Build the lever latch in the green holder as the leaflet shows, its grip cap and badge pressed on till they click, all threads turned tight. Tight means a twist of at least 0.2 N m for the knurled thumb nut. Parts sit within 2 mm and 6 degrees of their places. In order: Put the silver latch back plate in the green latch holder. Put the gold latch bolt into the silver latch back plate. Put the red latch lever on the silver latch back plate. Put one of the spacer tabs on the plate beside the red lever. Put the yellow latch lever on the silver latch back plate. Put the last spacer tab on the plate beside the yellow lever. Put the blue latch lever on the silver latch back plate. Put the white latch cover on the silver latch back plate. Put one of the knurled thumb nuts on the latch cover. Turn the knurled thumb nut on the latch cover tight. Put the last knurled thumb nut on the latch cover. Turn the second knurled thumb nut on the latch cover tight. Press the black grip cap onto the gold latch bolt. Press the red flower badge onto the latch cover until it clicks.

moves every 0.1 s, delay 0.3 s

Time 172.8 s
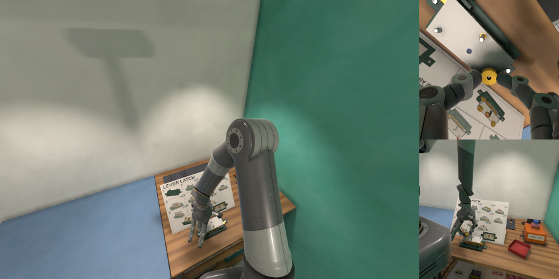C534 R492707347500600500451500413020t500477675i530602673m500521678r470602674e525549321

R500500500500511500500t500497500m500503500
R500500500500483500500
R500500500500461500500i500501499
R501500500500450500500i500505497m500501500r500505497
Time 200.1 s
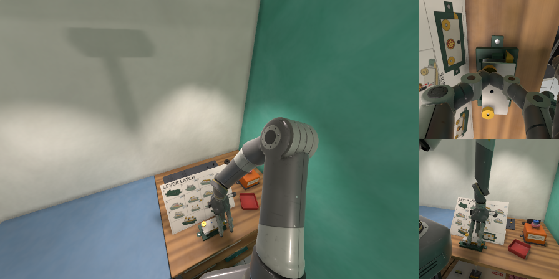C534 R513704357500600500539500408000t500490675i530596676m500508676r470595676e548550321

R500500500i500512490m500508502r500514489
Rm500507502r500510492
Ri500506495m500507502
R501501500500499500500t500496500m500511502
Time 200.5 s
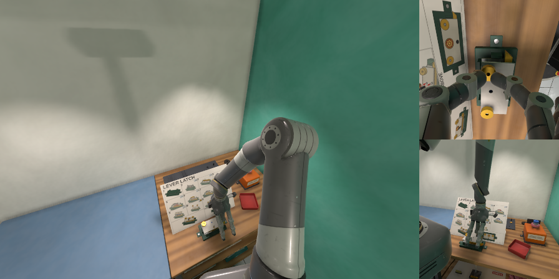C534 R514704356500600500539500408007t500483675i530617663m500513677r470617663e548550321

R500500500500494500500t500492500m500512501
R499499500500489500500t500492500m500507500
R500501500500488500500m500503500
R500503500500489500500
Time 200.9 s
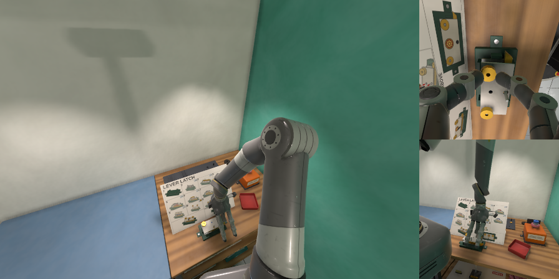C534 R514705356500600500541500409019t500479676i530625657m500521678r470624657e549550321

R500506500500492500500
R500508500
R500506500
hold
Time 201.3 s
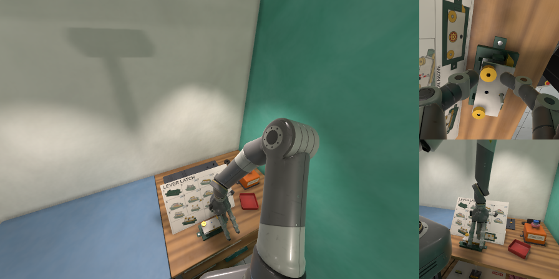C534 R513705356500600500556500417031t500472676i530625657m500526678r470624657e550551322

hold
hold
Rt500505500m500494500
hold
Rt500502500m500498500
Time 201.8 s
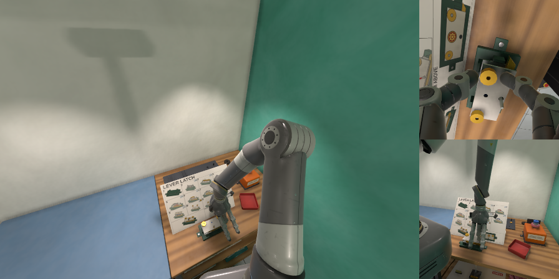C534 R513707356500600500557500418031t500472676i530625657m500526678r470624657e549552324

Rt500503499i500498501m500495498r500499501
R500500500500502500500t500505498i500494505m500492497r500493506
R500500500500507500500t500504499i500493506m500494498
R500500500500519500500t500504498i500492506m500494498r500492506
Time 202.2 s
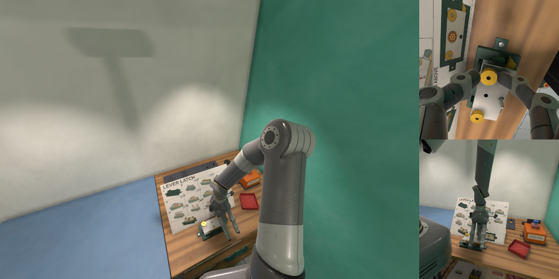C534 R513707356500600500557500418024t500475676i530625657m500522679r470624657e549552324

R500499500500535500500t500505499i500492506m500494498r500492506
R500499500500544500500t500506498i500492506m500492497r500492506
R500500500500547500500i500492505m500491497r500492505
R500500500500547500500t500507497i500492505m500490496r500492505
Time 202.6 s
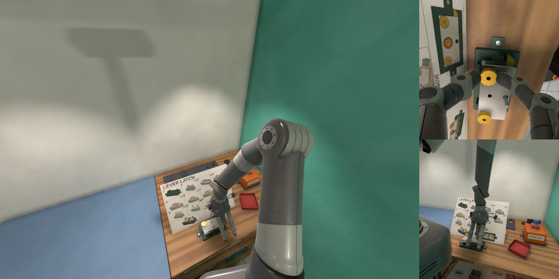C534 R513708356500600500537500407021t500476675i530616664m500520678r470616664e548552324

R500499500500547500500t500508497i500492505m500489496r500492505
R500499499500547500500i500492505m500488496r500492505
R500499499500547500500t500508498i500492505r500492504
R500499499500547500500t500504499i500498501m500494498r500498501
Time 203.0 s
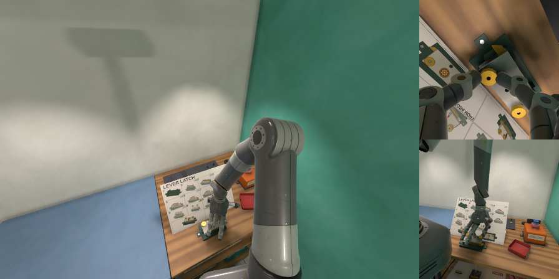C534 R513708356500600500466500406020t500477675i530607670m500519677r470607670e542550323

R501500500500547500500t500501500i500505497m500501500r500503498
R501500500500533499500t500499500m500502500r500504498
R500499499500509499500t500497500m500503500
R500500499500485500500
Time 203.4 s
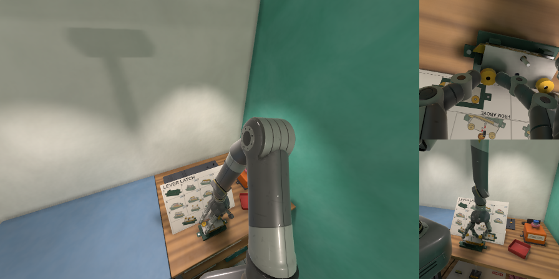C534 R513708356499600500412500453020t500476676i530600674m500519677r470601673e535548321

R500500500500465500500
R501500500500455500500i500501499m500502500r500501499e512502502
R500500500500453500500i500510493m500502500r500510494
R500500500500453500500t500499500i500513491m500502500r500513491
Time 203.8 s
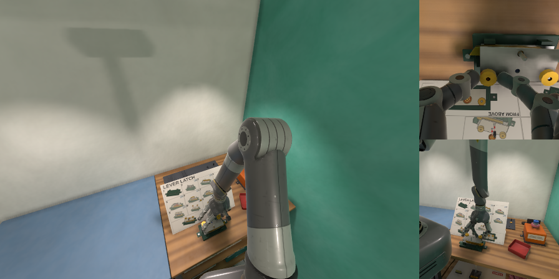C534 R514707356500600500411500455025t500474676i530606671m500522678r470606671e533548321

R500500500500453500500i500513491r500513491
R500500501500453500500i500509493r500505496
R500500500500453500500i500506495r500507494
R500500500500453500500t500505500i500505496m500496500r500507494
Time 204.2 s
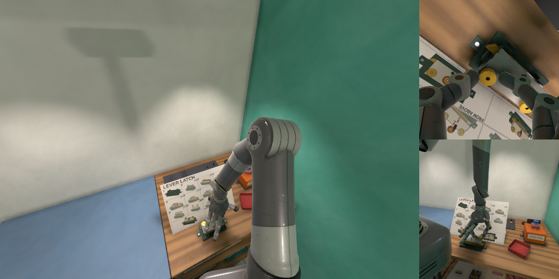C534 R514707356500600500464500407028t500473676i530616664m500524678r470616665e539549322

R500500500500453500500
R500500500500467500500r500504496
R500500500500492500500t500501499
R500500499500516500500t500504498i500497503m500493497r500498501
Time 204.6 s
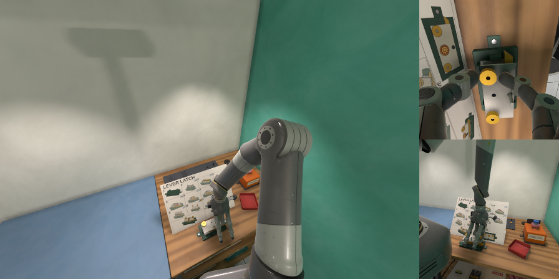C534 R513707356500600500537500407026t500474676i530624657m500523678r470622660e547551323

R500500499500535500500t500508497i500493506m500488495r500495504
R500500500500545500500t500509497i500491508m500488495r500493505
R500500500500547500500t500509497i500492507r500494505
R500499500500547500500i500492506m500489497r500496503
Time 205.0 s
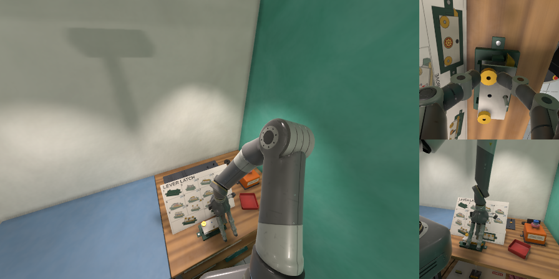C534 R513707356500600500538500407021t500476675i530624658m500520677r470619662e549552324

R500499500500547500500i500492506r500498501e481495496
R500500500500547500500i500494504
R500500499500547500500i500495504r500498501
R501500499500547500500t500505499i500499501m500494498r500501500
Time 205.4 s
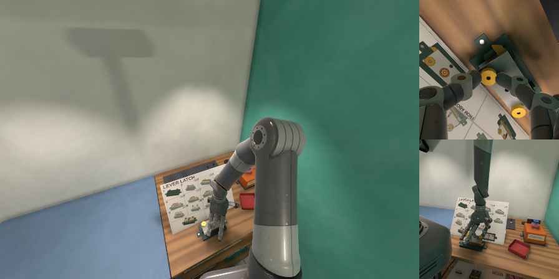C534 R513707356500600500466500406019t500477675i530613667m500519677r470610669e542550323

R501500499500547500500t500501500i500503498m500501500
R500500499500533500500t500498500m500501500
R500500499500509500500t500497500m500502500
R500500500500484500500
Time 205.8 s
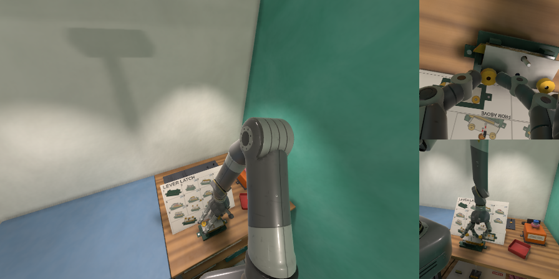C534 R513707356500600500411500454020t500477675i530609670m500520677r470609670e534548321

R500500500500465500500
R501500500500455500500m500501500
R501500500500453500500i500506496m500502500r500506496
R500500500500453500500
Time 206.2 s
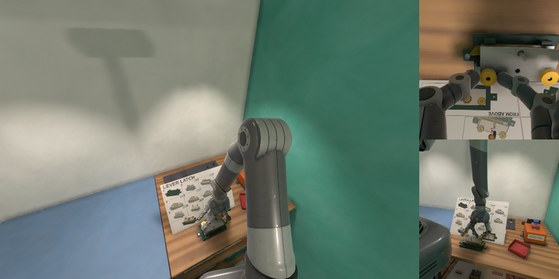C534 R513707356500600500411500455024t500474675i530609669m500522677r470609669e533548321

R499500500500453500500i500506496r500507495
R500500501500453500500t500499500i500507494m500502500r500508494
R500500500500453500500i500507494r500507494e513504503
R500500500500453500500t500504501i500509492m500497501r500508493
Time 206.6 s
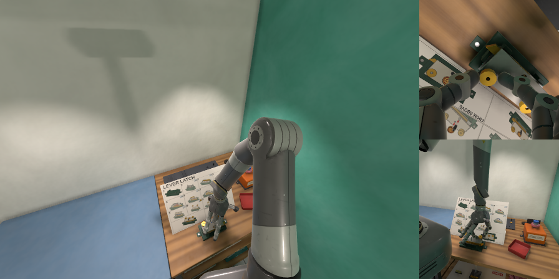C534 R513707356500600500464500407027t500474675i530614666m500523677r470614666e540549322

R500500500500453500500m500497501
R500500500500467500500t500504500
R500500500500492500500t500502499m500497499r500503497
R500500499500516500500t500505498i500502498m500493498r500499500
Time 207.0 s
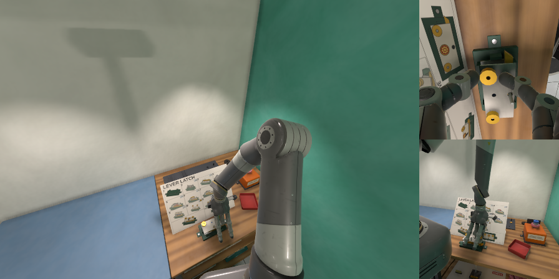C534 R514707356500600500537500407026t500474676i530619662m500523678r470620661e547551324

R500500499500535500500t500506498i500496503m500491497r500494505
R500500500500545500500t500507497i500493505m500490496r500492506
R500499500500547500500i500493505r500493505
R500499500500547500500t500508497i500496503m500491497r500495503
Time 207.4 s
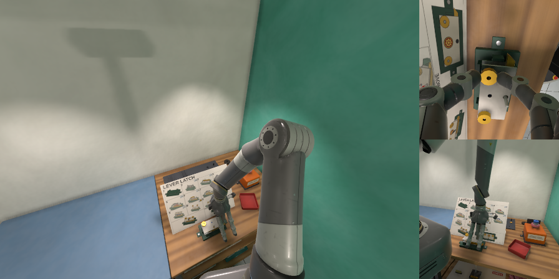C534 R513708356500600500538500407021t500476676i530620662m500520678r470620662e549552324

R500500500500547500500t500509498i500499500m500490497r500499501
R501499499500547500500t500510497i500501499m500489496
R500499499500547500500m500488496r500503498
R500499499500547500500t500505498i500503498m500494498r500501500
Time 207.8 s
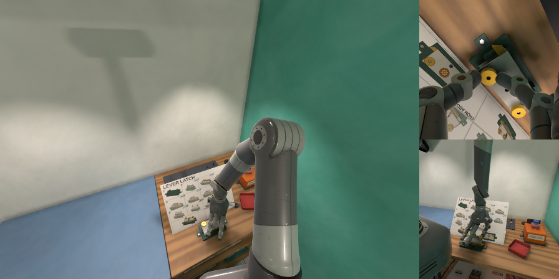C534 R513708356500600500466500406019t500477675i530607671m500519677r470606672e542550323

R500499499500547500500t500499500i500503498m500499500r500498501
R500500499500533500500t500498500m500501500
R500500499499509500500t500497500m500503500r500499501
R501500499499485500500
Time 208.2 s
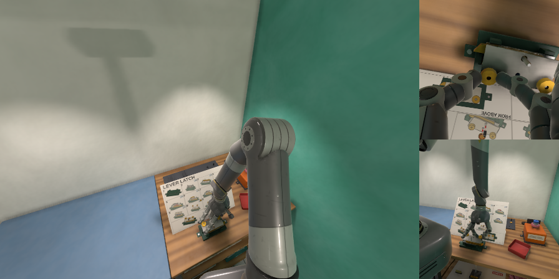C534 R513707356500600500411500453020t500477676i530604673m500520678r470607671e535548321

R501500500500465500500t500498500i500505497m500503500r500501499
R500500500500455500500i500508495r500507495
R499500500500453500500i500510493m500502500r500511492e511502502
R500500500500453500500i500507495r500514490
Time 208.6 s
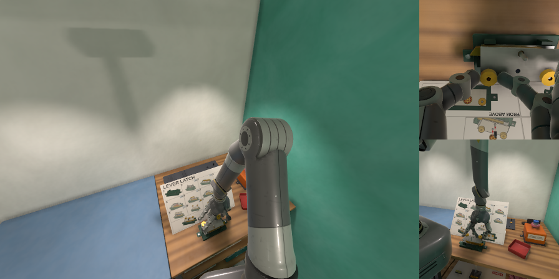C534 R514708356500600500411500455025t500474676i530604673m500523678r470606672e534548321

R500500500500452500500i500512490r500511491
R500500500500453500500t500499500m500501500r500508493
R500500500500453500500i500509493r500505495
R500500500500453500500t500505500i500511491m500496500r500504496
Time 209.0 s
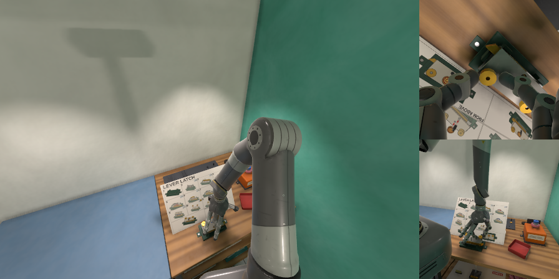C534 R514707356500600500473500404028t500473676i530611668m500525678r470619662e542550323

R500500500500454500500t500505500
R500500500500465501500
R500500500500484501500t500502499i500502498m500498499r500500501
Rt500504498i500498502m500494498r500498503
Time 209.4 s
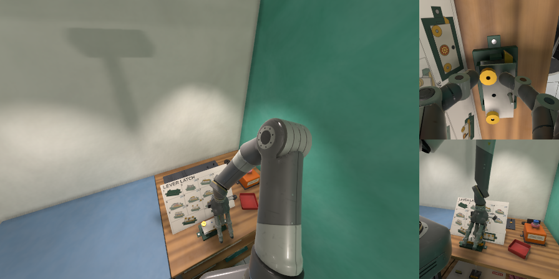C534 R514707356501600500536500407026t500474676i530620661m500524678r470623657e547551324

Rt500508497i500494505m500488496r500493506
Rt500509497i500493506m500488496
R500499500500503500500t500510497i500492506m500487496r500489508
R500499500500507500500i500492506r500494505
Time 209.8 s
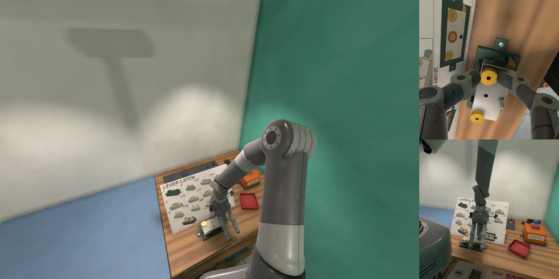C534 R514707356500600500557500418022t500476676i530623658m500521677r470624658e551552324

R500500500500518500500i500492506r500497502
R500500500500534500500i500492505
R500499499500545500500i500492505m500489496r500499500
R500499499500548500500t500508497i500494504r500497502
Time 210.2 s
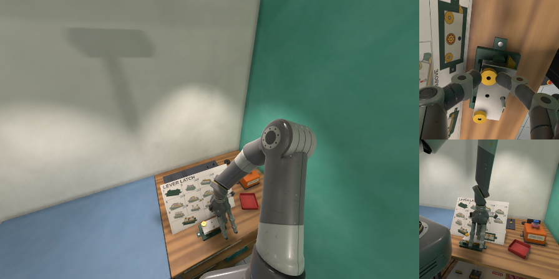C534 R514707356500600500549500413020t500477675i530614666m500520677r470609670e550552324

R500500500500547500500i500493504m500490496r500495503
R500500500500547499500t500508498r500494503
R500499499500547499500i500497501m500490497r500497502
R500499499500546500500i500497501r500497501
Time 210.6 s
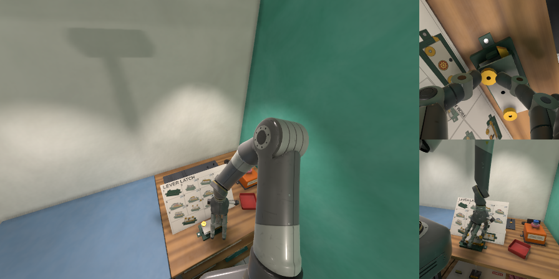C534 R513707356500600500484500401020t500477675i530605672m500520677r470607670e544550323

R500500499500547500500t500504499i500499500m500495499r500499500
R500500500500547500500t500500499i500501500m500501500r500499500
R500500500500533500500t500499500m500502500
R500500500500509500500t500497500m500503500
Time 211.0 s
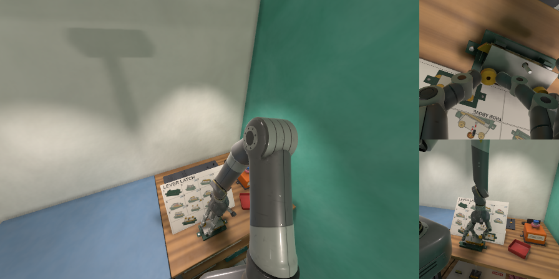C534 R513707356500600500422500438020t500477676i530600674m500520678r470604672e537549321

R500500499500485500500r500501500
R500500500500465500500
R500500500500455500500e512502503
R500500500500453500500
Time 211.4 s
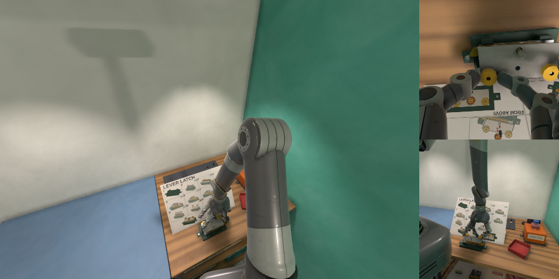C534 R513707356500600500406500467024t500475676i530601674m500522678r470603672e533548321

R500500500500453500500
R500500500500453500500i500502499r500501499
R500500500500453500500i500505497m500501500r500505497
R500500500500453500500t500499500i500512492m500502500r500512492
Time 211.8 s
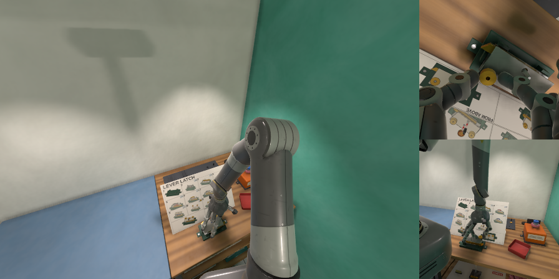C534 R513708356500600500447500415027t500473676i530601674m500523678r470604672e538549322

R500500500500453500500t500502500i500521484m500499500r500519485
R501500500500453500500t500505498i500516488m500493498r500513490
R500500500500467500500t500508497i500503498m500488496r500501499
R500500500500491500500t500501500i500505496m500501500r500505496
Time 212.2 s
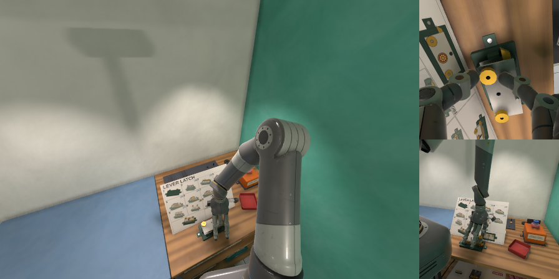C534 R513707356500600500519500402028t500473676i530609669m500524678r470611668e546551323

R499500500500515500500t500503499i500502499m500497499r500502499
R499499500500535500500t500507498i500496503m500492497r500496503
R500499500500545500500t500509497i500492506m500487496r500492506
R501500500500547500500i500491507r500492506
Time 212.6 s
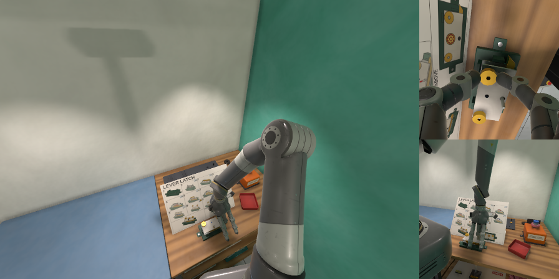C534 R513708356500600500550500413023t500475675i530621660m500521677r470621660e550552324

R501500500500547500500t500508498i500496503r500492506
R500500500500548500500i500499501r500492505
R501500500500547500500r500492505e480495496
R501500499500547500500i500499500m500488496r500492505
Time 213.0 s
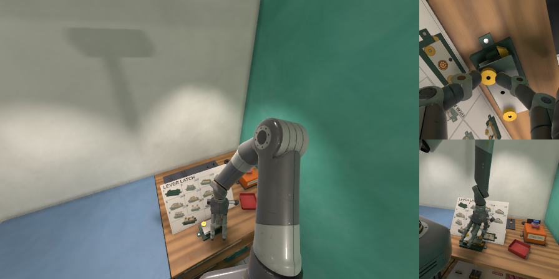C534 R513707356500600500475500403019t500477675i530609669m500519677r470614666e543550323

R500500499500547500500t500504499i500499500m500494498r500499501
R501500499500547500500t500499500m500499500r500504498
R501500499500533500500t500498500i500499501m500502500
R500500499500509500500t500497500i500498502m500502500
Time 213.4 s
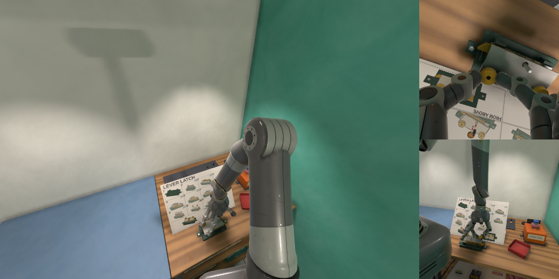C534 R513707357500600500421500438019t500477675i530608670m500519677r470605671e537549322

R500500499500485500500
R500500500500465500500i500501499r500501499
R500500500500455499500i500503498m500501500r500502499
R500500500500453499500t500499500i500508494m500502500r500507495
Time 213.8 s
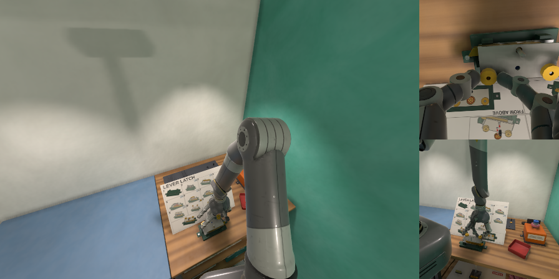C534 R513707356500600500408500462024t500474675i530606671m500522677r470610669e533548321

R500500500500452500500i500512492r500507494
R501500500499453500500
R500500500500453500500i500510493m500501500r500505496
R500500500500453500500t500499500i500509493r500506495
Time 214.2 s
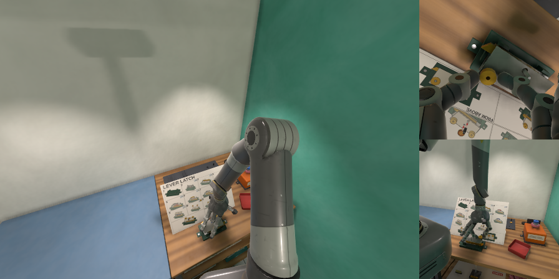C534 R513707356500600500448501415026t500474675i530608670m500523677r470614666e538549322

R500500500500454500500t500504500i500509492m500497501r500507494
R500500501500453500500i500507494r500505496
R500500500500467500500
R500500500500491500500i500501499m500497499r500501500
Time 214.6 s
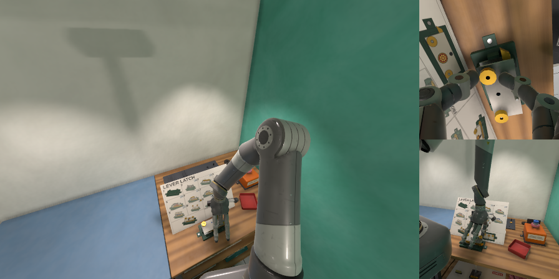C534 R514707356500600500519500402028t500473676i530619662m500524677r470620660e546551323

R500500499500516500500t500504498i500497502m500493497r500495504
R500500500500535500500t500508497i500493506m500487495r500492507
R500500500500545500500t500509497i500492506r500490508
R500500500500548500500i500492506m500488496r500493505
